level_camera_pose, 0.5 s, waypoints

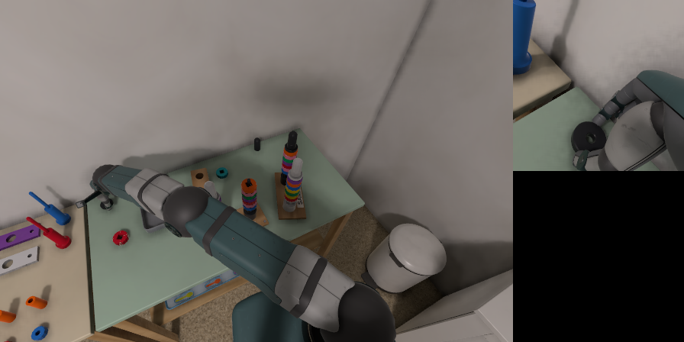R -530 759 468, -15 98 -14, -67 1 74, 22, tips 15 21 124, 15 72 125, 7 44 67. Base. Camera 774, 0 78 63, 100 0 0
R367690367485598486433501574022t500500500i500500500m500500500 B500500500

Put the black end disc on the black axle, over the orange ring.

R376678367485598486434501575008t500505499i500494499m500501498
